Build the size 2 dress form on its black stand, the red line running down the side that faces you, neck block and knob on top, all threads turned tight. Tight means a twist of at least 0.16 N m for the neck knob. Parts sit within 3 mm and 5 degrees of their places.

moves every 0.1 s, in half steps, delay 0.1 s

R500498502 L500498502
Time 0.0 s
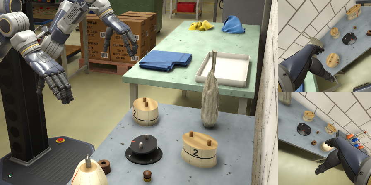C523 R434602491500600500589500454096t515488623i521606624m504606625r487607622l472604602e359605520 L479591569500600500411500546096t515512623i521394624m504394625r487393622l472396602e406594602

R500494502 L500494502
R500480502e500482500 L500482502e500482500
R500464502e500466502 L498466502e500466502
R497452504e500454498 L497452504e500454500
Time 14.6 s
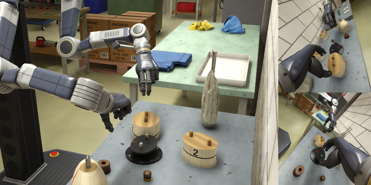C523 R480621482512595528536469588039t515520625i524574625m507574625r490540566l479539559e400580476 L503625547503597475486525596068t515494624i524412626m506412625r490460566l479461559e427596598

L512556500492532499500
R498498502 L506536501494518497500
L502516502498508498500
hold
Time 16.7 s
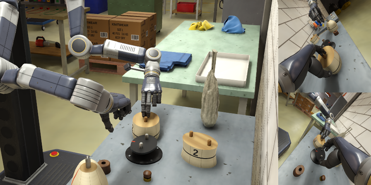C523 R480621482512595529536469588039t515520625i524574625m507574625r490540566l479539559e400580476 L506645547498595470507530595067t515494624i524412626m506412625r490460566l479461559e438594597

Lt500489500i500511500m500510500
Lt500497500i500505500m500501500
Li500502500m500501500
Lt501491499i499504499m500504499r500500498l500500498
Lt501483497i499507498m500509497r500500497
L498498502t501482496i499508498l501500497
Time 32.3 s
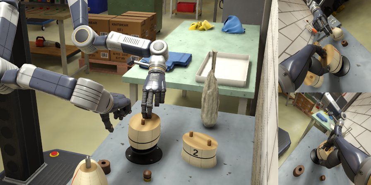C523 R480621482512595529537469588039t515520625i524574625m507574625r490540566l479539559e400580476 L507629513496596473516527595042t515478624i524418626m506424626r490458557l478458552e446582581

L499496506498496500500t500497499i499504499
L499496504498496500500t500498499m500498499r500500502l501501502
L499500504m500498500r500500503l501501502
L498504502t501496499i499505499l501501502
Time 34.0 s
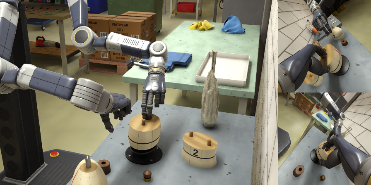C523 R480621481512595529536469588039t515520625i524574625m507574625r490540566l479539559e400580476 L507630514496596473515528595042t515478624i524419626m506424625r490458558l479459552e446583581

L500500502m501499500r500501503l500501502
L500502502t501495499i498506499
Li498505499r499500500
Lt501496499r500500499
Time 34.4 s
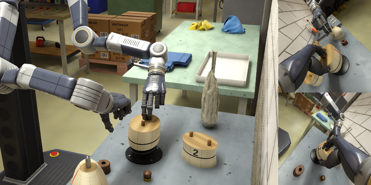C523 R480621482512595529536469588039t515520625i524574625m507574625r490540566l479539559e400580476 L507631514496596473515528595042t515478624i525419625m506424625r490459560l478460554e446583581

hold
Lt501493499i498507500m501500500
L497498504t501491498i498508499m501501499r500499498l500499498
L497502504l501499498
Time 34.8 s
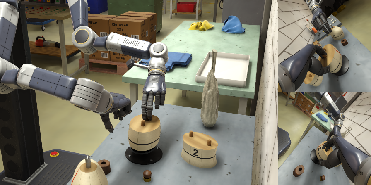C523 R480621482512595529537469588039t515520625i524574625m507574625r490540566l479539559e400580476 L507631514496596473515528595041t516478624i524419626m506424625r490459559l478460554e446583582

L495508503m501501500r500499498l501499498
L495512503t500492499i498507499r500499498l500499498
L495512503t500491498
Lt500491499
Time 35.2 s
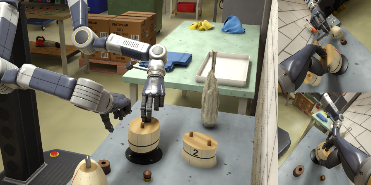C523 R480621482512595529536469588039t515520625i524574625m507574625r490540566l479539559e400580476 L506634514496596473515528595041t515478624i524419625m506425625r490457557l478459552e446583582

Lt501493499
L497498504t501494499m501500500
Lt501495499i498506500
Rt500496500i500504500m500504500 Lt500497500i499504500l500500501
Rt500495500i500505500m500505500 Lt500499500i500502500m501500500l500500501
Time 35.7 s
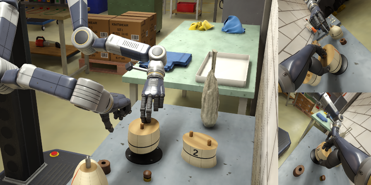C523 R480621482512595529536469588040t515519625i524574625m507574625r490540566l479539559e400580476 L506634515496596473515528595042t515478624i525418626m506424625r490457556l478458551e446584582

Lt500501500i500499500m500499500l500500499
Lt500502500i500498500m500498500l500500499
Lt500503500i499497500m500496500
Lt500505500i499496500m500495500
Lt500513500i499490500m501488500r500501502l501502503
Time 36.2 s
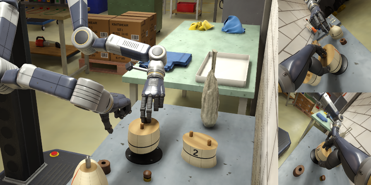C523 R480621482512595529536469588048t515515625i524578625m507578625r490540566l479539559e400580476 L506634515496596472515528595045t515479624i525416626m505423625r490457556l478458551e446584582

Lt500512500m501488500r500502506l501502505
Lt500510500i499497500m501491500r500501505l501501504
Li500504500m500499500r500501503l501502503
Li500506500m500502500r500500502l500501504
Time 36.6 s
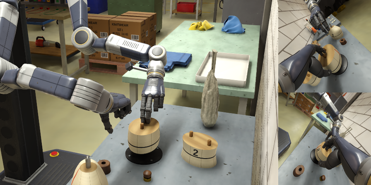C523 R480621482512595529536469588048t515515625i524578625m507578625r490540566l479539559e400580476 L506634515496596472515528595069t515492624i524408626m506410625r490459561l478460555e446584582

Lm500503500
Lr500500502
R500496502 Lr500500502
R500494502 L500494502l501499501
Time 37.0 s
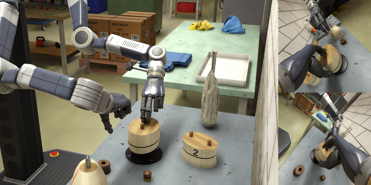C523 R480621482512595529537469588048t515515625i524578625m507578625r490540566l479539559e400580476 L506634515496596472515528595066t515494624i524413626m506413625r490459563l478461559e446584582

R504482501500504500500 L499480506r500500502
R512470498500510500500 L502464512502498500500
R534470489502524498500 L507454532504492501500r500501501
R559480483505542497500 L512452553504486499500e483508503
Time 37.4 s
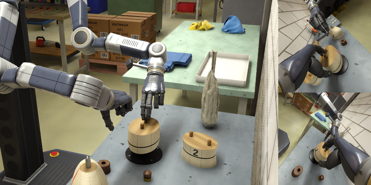C523 R482617481513595528541469586048t515515625i524578625m507578625r490540566l479539559e400580476 L506629517496596473514527595066t515494624i524413626m506413625r490459566l479461560e444584583

R576494484505554497500 L515458567506482499500
R579504488503558496500 L518464576506480501500
R580510497503562494500e497526530 L520466576506480501500
R578514505503564494500 L520470576506480501500
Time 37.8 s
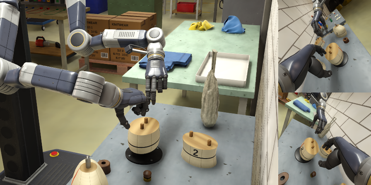C523 R499616477526594523570465562048t515515625i524578625m507578625r490540566l479539559e401584480 L510620531500597477501523597066t515494624i524413626m506413625r490460566l479461560e441587586

R575518514501564494500 L520472578508482501500
R573520522501564494500 L520474578508482501500e505504507
R566518531501560494500 L518476574506482501500e506502503
R559516536499556492500 L517478570506482501500
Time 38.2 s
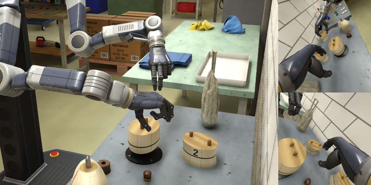C523 R516620479537592510590462523048t515515625i524578625m507579625r490540566l479539559e401590489 L515614548503598482487518597066t515494624i524413626m506413625r490460566l479461560e441589588

R552514539497552491500 L516482561506484501500
R544512542497544493500 L516484553504486501500
R538512541499540494500 L514486549504488501500
R536514540499538496500 L513488547504488501500
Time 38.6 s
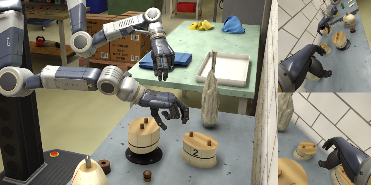C523 R527624487542591496590458490048t515515625i524578625m507579625r490540566l479539559e406596502 L519610561504599486475515596066t515494624i524413626m506413625r490460566l479461560e443589589

R531518544498538498500 L511490546504488503500
R529518545496538497500 L511490544504488503500e512494498
R529520547497538495500 L511490544504488501500e513494496
R531526556497540495500 L512494549504488501500
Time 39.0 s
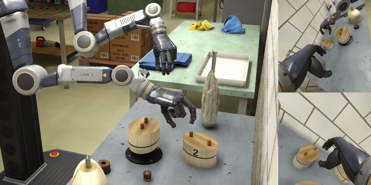C523 R534627495541590483583456466048t515515625i524578625m507579625r490540566l479539559e414597514 L522608571504599489466512593066t515494624i524413626m506413625r490460566l479461560e445589590

R532530564497544495500 L514498553506486501500
R526530551497534495500 L509508542504490501500
R515532531499520496500 L504520523502494500500
R504524513500510498500 L501516508
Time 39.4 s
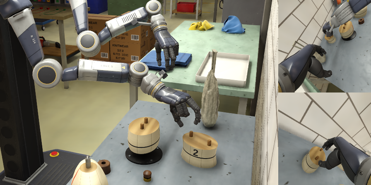C523 R541635506537588471570453446048t515515625i524578625m507579625r490540566l479539559e426594520 L524609580504600492458509590066t515494624i524413626m506413625r490460566l479461560e447590592

L498506502
R498500500500500500500
R498498500
hold
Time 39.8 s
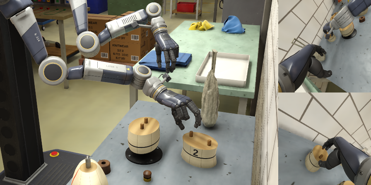C523 R541637507537588470569453445048t515515625i524578625m507579625r490540566l479539559e427593521 L524611581504600493458509590066t515494624i524413626m506413625r490460566l479461560e446590592

hold
R498498500
R498498498 L498498498
hold
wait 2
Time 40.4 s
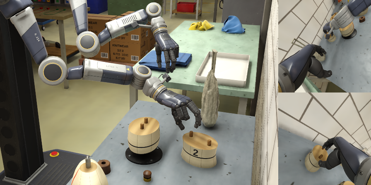C523 R541637506537588470569453445048t515515625i524578625m507579625r490540566l479539559e426593521 L524611581504600493458508590066t515494624i524413626m506413625r490460566l479461560e446590592

R496516499
R496534501
R496538501
R498532500
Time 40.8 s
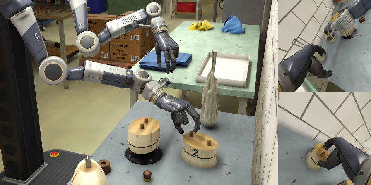C523 R540643506537588470569453445048t515515625i524578625m507579625r490540566l479539559e427593521 L524611580504600493458508590066t515494624i524413626m506413625r490460566l479461560e446590592

R498518500
hold
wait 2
R498500500t500510500i500492500m500492500
Rt500513500i500488500m500488500
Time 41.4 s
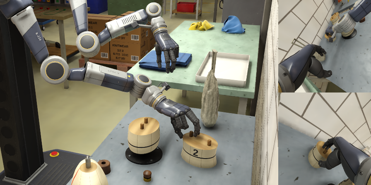C523 R540645506537588470569453445048t515515625i524578625m507579625r490540566l479539559e428592521 L524611581504600493458508590066t515494624i524413626m506413625r490460566l479461560e446590592

Rt500508500i500491500m500491500
Rt501505499i499498499m500498499r500500499
Rt501508498i499499499m499498498r500500497l500500498
Rt501514497i499497499m499495498l501500497
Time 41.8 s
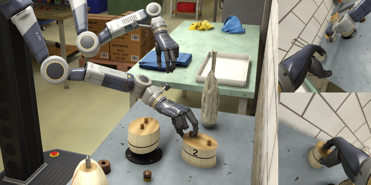C523 R540645506537588471569453445030t515525624i523569625m507571625r490540566l479539559e428592521 L524611581504600493458508590066t515494624i524413626m506413625r490460566l479461560e446590592

R498494502t501512497r500500497
R498486502t500511497i500495499m500492498r500500497l501501497
R498480500t500511497i500495499m500490497r500500497
R498474500r500500497l500500498
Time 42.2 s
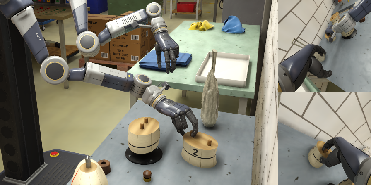C523 R540644506537588471569453444025t516529624i523567624m506571625r491540562l479540556e427593521 L524611580504600493458508590066t515494624i524413626m506413625r490460566l479461560e446590592

R498476500t499510497r500500497l500500498
Rt499511497l500500498
hold
Ri499498500r499501498l500501498
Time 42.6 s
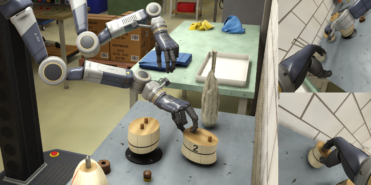C523 R540641506536588471569453444024t515529624i524565624m505570625r491540559l479540553e427593521 L524611581504600493458508590066t515494624i524413626m506413625r490460566l479461560e446590592

hold
hold
R498480500498498498500m501491497r500501499l500501499
R495462493498492500500
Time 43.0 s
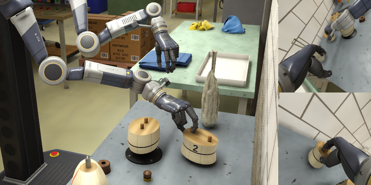C523 R540641506537588471569453445024t515529624i523565625m505570625r490540557l479541552e426593521 L524611580504600493458508590066t515494624i524413626m506413625r490460566l479461560e446590592

R488452476500478500500
R482450459500464500500r500502499
R479454454500460500500
R480462460498462498500e461506463
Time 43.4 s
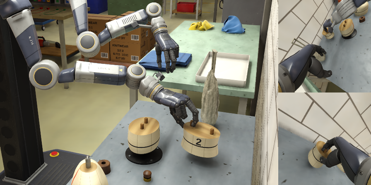C523 R538631500541589478578453459024t515529624i523565625m506571625r490542556l478542551e416597516 L524611581504600493458508590066t515494624i524413626m506413625r490460566l479461560e446590592

R481468467498464498500
R481470469500464500500
R482472473500464500500
R480474474498464498500
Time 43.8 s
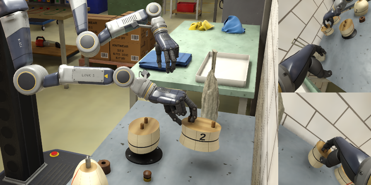C523 R534624493546588490586453481024t515529624i523565625m506571625r490543556l478542551e410596505 L524611580504600493458508590066t515494624i524413626m506413625r490460566l479461560e446590592

R480474474500464498500
R478478476500466500500 L498498502
R475480478500466502500e488458425
R475480480500464502500e494470450
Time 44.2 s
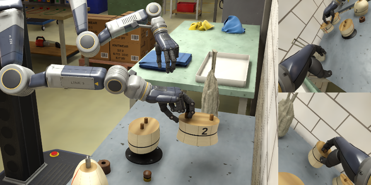C523 R531620489548588500588452502024t515529624i523565625m506571625r490543556l478542551e406590491 L524611580504600493458508590066t515494624i524413626m506413625r490460566l479461560e446590592

R476476484500464500500t499510498i499497499e503480472
R472472485502456500500e511482480
R462464484502442500500e523470469
R456458487500434498500t500512497i500497499m500490497e533458459
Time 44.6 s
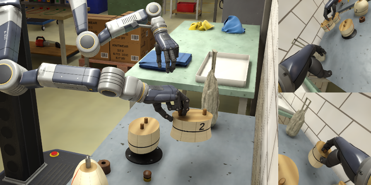C523 R524615485543589516583454531024t514528624i523565624m506570625r490543556l478542551e407583481 L524611580504600493458508590066t515494624i524413626m506413625r490460566l479461560e446590592

R450458494500430498500e541448458
R447462504500430500500e550444464
R445464511502430500500e557442473
R444470519502432500500e560446481
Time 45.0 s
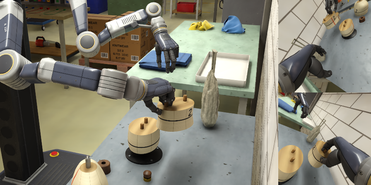C523 R513607484531588535557453568024t514528624i524564624m506570626r490543556l478542551e415572473 L524611580504600493458508590066t515494624i524413626m506413625r490460566l479461560e446590592

R445476526500434500500e556454491
R449490528500442502500t501513497m500490497e551464498
R457508527502454502500
R470522522502470502500
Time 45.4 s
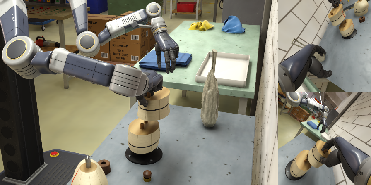C523 R502604489513588545522453586024t514528624i524564624m506570626r490543556l478542551e425565472 L524611580504600493458508590066t515494624i524413626m506413625r490460566l479461560e446590592

R486532514500486502500
R493528507500494502500
hold
R498500502
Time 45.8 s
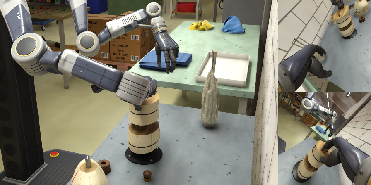C523 R498610491507588547513453587024t514528624i524564624m506570626r490543556l478542551e427565474 L524611580504600493458508590066t515494624i524413626m506413625r490460566l479461560e446590592

Rt502513497i499497499m500489496
hold
hold
R499496504
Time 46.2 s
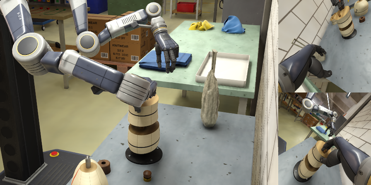C523 R498610491507588547513453587024t515528624i524564624m506570626r490543556l478542551e428565474 L524611580504600493458508590066t515494624i524413626m506413625r490460566l479461560e446590592

hold
hold
R497498504
hold
hold
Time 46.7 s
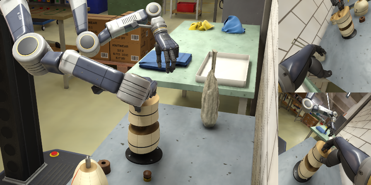C523 R499610491507588547513453587024t515528624i524564624m506570626r490543556l478542551e428565474 L524611580504600493458508590066t515494624i524413626m506413625r490460566l479461560e446590592

R498498502500502498500
R498502500500506498500
R498504498502506500500
R496506497502506500500
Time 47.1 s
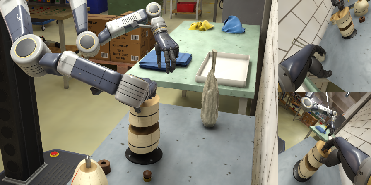C523 R499611490509588547516452587024t515528624i524564624m506570626r490543556l478542551e426566474 L524611580504600493458508590066t515494624i524413626m506413625r490460566l479461560e446590592

R498506500
R498506502
R498506502
R497506504
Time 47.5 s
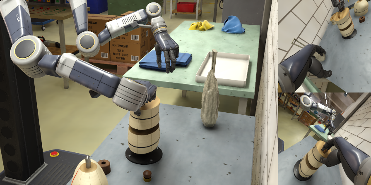C523 R499613490509588547517452586024t515528624i524564624m506570626r490543556l478542551e426567474 L524611580504600493458508590066t515494624i524413626m506413625r490460566l479461560e446590592

hold
hold
hold
R498504502
R498512502500500500500
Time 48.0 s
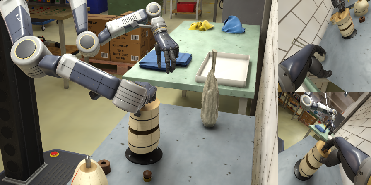C523 R499614490509588547517452586024t515528624i524564624m506570626r490543556l478542551e426567475 L524611580504600493458508590066t515494624i524413626m506413625r490460566l479461560e446590592

R497516504
R497514504
R496508501
hold
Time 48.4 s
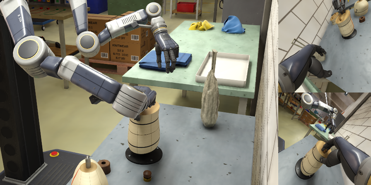C523 R498618490509588547517452586024t515528624i524564624m506570626r490543556l478542551e427568476 L524611580504600493458508590066t515494624i524413626m506413625r490460566l479461560e446590592

R498498502
hold
Rt501509498m500492497
Rt500503499i500499500m500497499
Rt500499500i500501500m500501500
Rt500498500i500502500m500502500
Rt500497500i500504500m500503500
Rt500496500i500505500m500504500
Rt500487500i500515501m500512499r500500503l500498504
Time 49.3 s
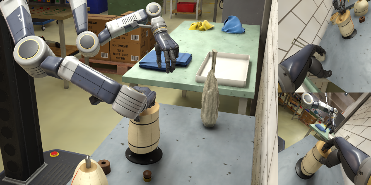C523 R498618490509588547517452586030t515525624i524567624m506573626r490543556l478542551e427568476 L524611580504600493458508590066t515494624i524413626m506413625r490460566l479461560e446590592

Rt500484500i500520501m500514499r500499504l500499503
Ri500514501m500509500r500498507l501498506
Rm500503500r500499504
Rr500501504l500500503
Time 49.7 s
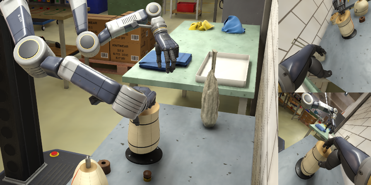C523 R498618490509588547517452586061t514510624i524586626m506586625r490541561l479540556e427568476 L524611580504600493458508590066t515494624i524413626m506413625r490460566l479461560e446590592

Ri500499500r500500502l500500502
Rr500500502l500500502
hold
Rr500499501
Rr500499501
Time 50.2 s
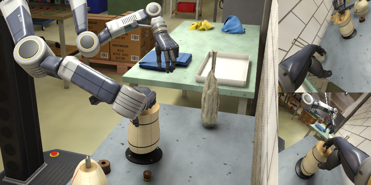C523 R498618490509588547517452586062t514509624i524585626m506585625r490541565l479539559e427568476 L524611580504600493458508590066t515494624i524413626m506413625r490460566l479461560e446590592

R497494504498500500500
R496480501498498500500r500500501
R490466498496494501500
R473466492486484502500
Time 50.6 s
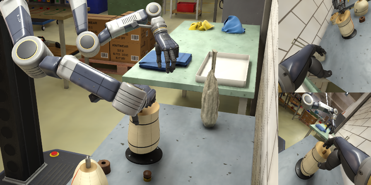C523 R497614490508589545516454587062t514509624i524585626m506585625r490541566l479539559e426567475 L524611580504600493458508590066t515494624i524413626m506413625r490460566l479461560e446590592

R452478486475474502500e478480474
R434496479467464503500
R427514476464460500500
R425536476462458498500
